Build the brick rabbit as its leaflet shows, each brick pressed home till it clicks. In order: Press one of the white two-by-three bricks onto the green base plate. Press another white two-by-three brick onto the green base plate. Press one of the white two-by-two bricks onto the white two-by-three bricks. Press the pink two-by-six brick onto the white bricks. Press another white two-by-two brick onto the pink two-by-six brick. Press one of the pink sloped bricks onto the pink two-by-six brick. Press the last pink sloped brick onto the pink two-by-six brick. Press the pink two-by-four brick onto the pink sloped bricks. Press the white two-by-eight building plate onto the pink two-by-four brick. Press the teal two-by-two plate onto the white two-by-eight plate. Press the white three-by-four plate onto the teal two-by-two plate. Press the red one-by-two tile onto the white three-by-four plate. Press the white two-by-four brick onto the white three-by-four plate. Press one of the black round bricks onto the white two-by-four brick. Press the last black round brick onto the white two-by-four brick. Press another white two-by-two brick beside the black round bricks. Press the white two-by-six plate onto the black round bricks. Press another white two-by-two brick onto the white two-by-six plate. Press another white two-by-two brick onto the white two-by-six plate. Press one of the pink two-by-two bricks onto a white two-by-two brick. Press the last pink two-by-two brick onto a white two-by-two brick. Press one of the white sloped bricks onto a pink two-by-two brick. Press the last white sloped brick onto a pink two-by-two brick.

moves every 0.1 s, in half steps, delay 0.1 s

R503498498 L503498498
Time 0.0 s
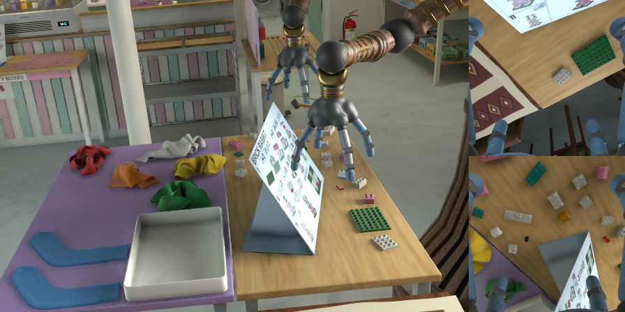C524 R544659740500600500524500403195t500390679i609500679m500609679r391500679e588558829 L553659589500600500476500597196t500610679i610500679m500390679r390500679e617597671

Ri503500499r497500499
Ri513500494r487500494
Ri523500489r477500489
Ri526500486r474500486
Ri521500486r479500486
Ri514500489r486500489
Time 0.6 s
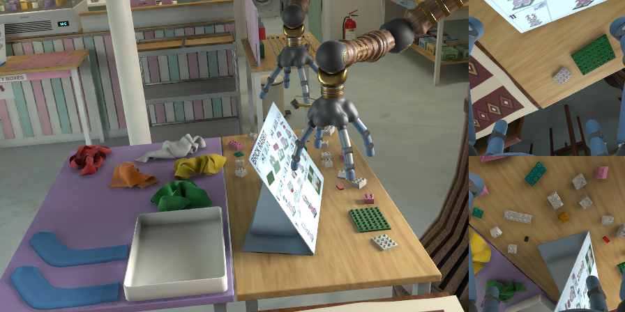C524 R544659740500600500524500403195t500390679i635500667m500609679r365500667e588558829 L553659589500600500476500597196t500610679i610500679m500390679r390500679e617597671

Ri509500493r491500493
hold
Rt500501500 Li499500500m500501500r501500500
R504500499500504500500t500506500m500494500 L510500493500504500500t500494500i494500500m500506500r506500500
R508502497500510500500t500511500m500489500 L522502486500510500500t500488500i488500500m500512500r512500500
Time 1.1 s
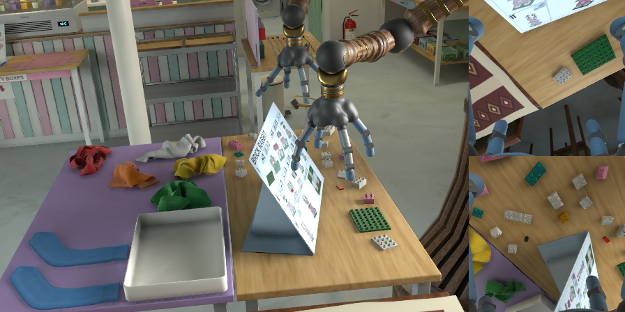C524 R544659740500600500524500403195t500391679i645500658m500609679r355500658e588558829 L553659589500600500476500597196t500610679i610500679m500390679r390500679e617597671

R512504497500518500500t500511500m500489500 L537502473500518500500t500489500i488500500m500512500r512500500
R518508495501526502500t500509500m500489500 L554504458501526502500t500491500i489500500m500511500r511500500
R521512496501532502500t500506500m500489500 L564506448501532502500t500494500i489500500m500511500r511500500
R521514496500534500500t500505500m500489500 L569508445500536500500t500495500i489500500m500511500r511500500
R521514496500536500500t500505500m500489500 L570506447500536500500t500494500i489500500m500511500r511500500
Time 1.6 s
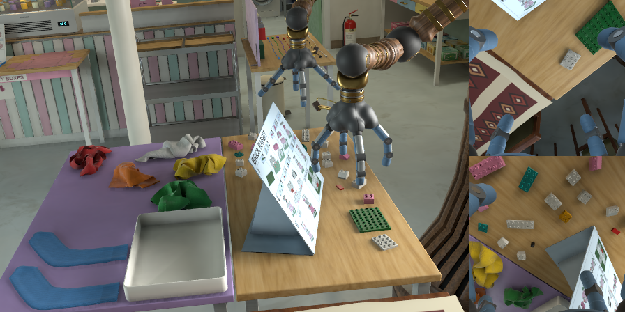C524 R547662739500600500500500400165t500406679i645500659m500591679r355500659e590562830 L566660579499600500500500600164t500594679i590500679m500410679r410500679e621603667

R521514496500536500500t500507500m500489500e507524496 L570506447500536500500t500493500i489500500m500511500r511500500
R521512496500536500500t500508500m500489500e505520497 L570506447500536500500t500492500i489500500m500511500r511500500
R523512495500536500500t500508500m500489500 L569508445502536499500t500492500i489500500m500511500r511500500e517524460
R523514495500536500500t500508500m500489500 L569508445502536499500t500491500i488500500m500512500r512500500e519522459
R521514496500534500500t500508500m500489500 L569506445500536500500t500491500i488500500m500512500r512500500e523522459
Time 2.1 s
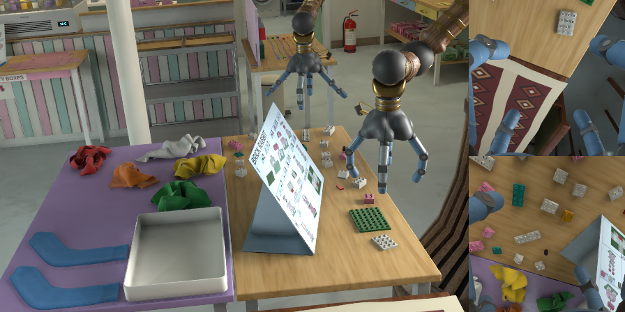C524 R553666738500600500465500406137t500418679i645500659m500574679r355500659e593569831 L585662564500600500535500594136t500582679i574500679m500426679r426500679e628612657

R523514495500534500500t500508500m500488500 L572508446499536498500t500491500i488500500m500512500r512500500
R523514495500536500500t500508500m500488500 L570506447500536500500t500491500i488500500m500512500r512500500
R521514496500536500500t500508500m500488500 L570506447500536500500t500489500i488500500m500512500r512500500
R521514496501534502500t500511500m500487500 L570508447500536500500t500488500i488500500m500512500r512500500
R521514496500534500500t500512500m500487500 L569506445500536500500t500488500i487500500m500513500r513500500
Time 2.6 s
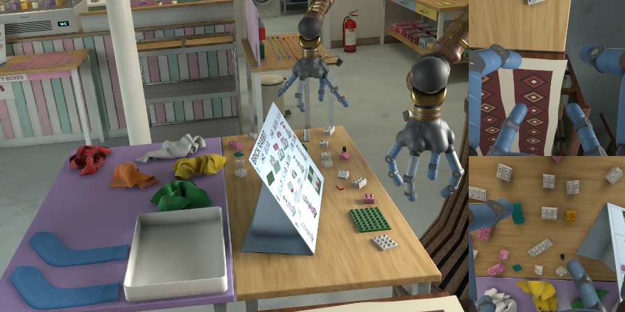C524 R558670737500600500435500424107t500431679i645500659m500557679r355500659e598577831 L604664549500600500566500575102t500566679i555500679m500445679r445500679e636620645

R521514496500536500500t500512500m500487500 L570506447500536500500t500488500i487500500m500513500r513500500
R522514497500536500500t500513500m500493500 L569506448498536501500t500487500i494500500m500506500r506500500e523510459
R524514496500536500500t500513499m500494499 L569508448498536501500t500487500i494500500m500506500r506500500e521508460
R522514497500536500500t500513499m500496499 L569506448500536500500t500487500
R522514497500534500500t500502499m500497499e514528493 L572506449500536500500t500492497i485500495m500515495r515500495
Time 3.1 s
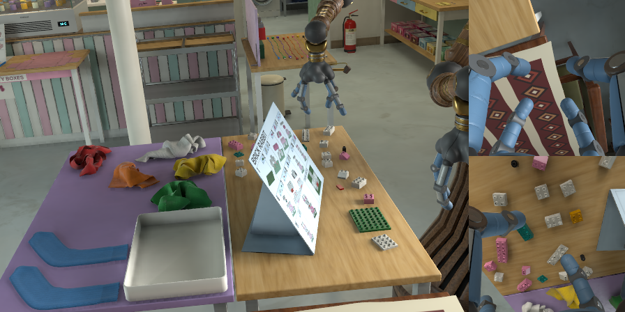C524 R564674736500600500413500451072t500451679i645500659m500542679r355500659e604587831 L622666534500600501588500548069t500546679i542500679m500458679r458500679e644624633

R521514496500534500500t500508497i499500501m500485495r501500501 L569506448498536501500t500498500i499500500m500501500r501500500
R519514497500534500500t500502500i501500499m500499500r499500499 L567508449497534499500t500499500
R519510497500530500500 L560506456497530499500m500494502
R516508499501524502500t500501502 L549504466500524500500
R512508500500518500500t500503501 L536502474500518500500
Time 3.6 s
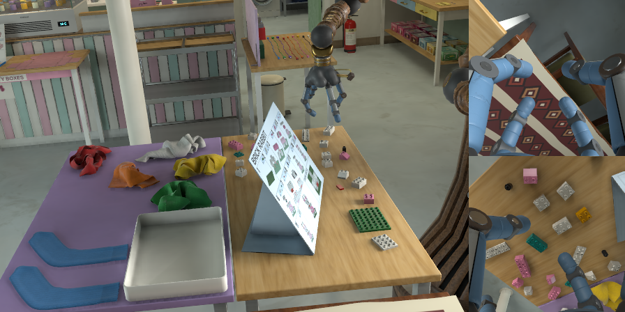C524 R569678735500600500402500480062t500457678i644500659m500538678r356500659e610595830 L640668520500600500599500517060t500540679i539500679m500461679r461500679e652626621

R507504500500510500500t500508497i500500499m500487495r500500499 L521500484498512501500
R503502501500504500500t500518492i497500503m500473488r503500503 L512498492
R503500501500502500500t500499500i504500496m500503501r496500496
Rt500494503i505500496r495500496
Rt500490505
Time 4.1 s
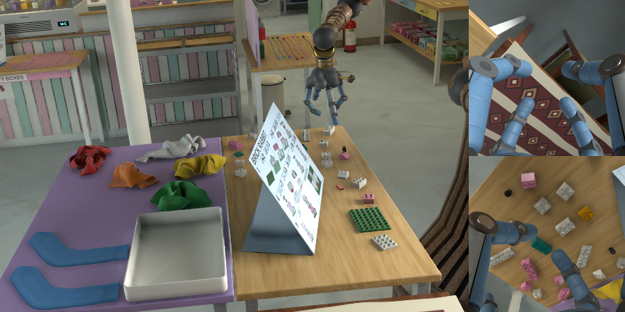C524 R570679735500600500401500488042t500466676i643500660m500528674r357500660e612598829 L644669517499600500600501510061t500540679i540500679m500460679r460500679e654626617

hold
hold
hold
R504498502 L504498502
hold
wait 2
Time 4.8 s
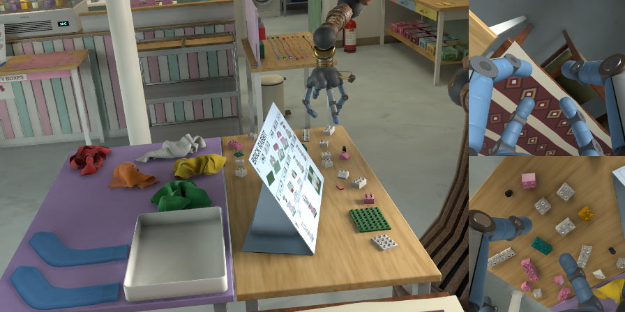C524 R570679735500600500401500488060t500460679i646500658m500540678r354500658e613598830 L644668517499600500599501510061t500540679i540500679m500460679r460500679e654626617

L501498502500502500500
hold
L500496500
L498494497497502499500
L496492493497506499500
L496492493498506501500
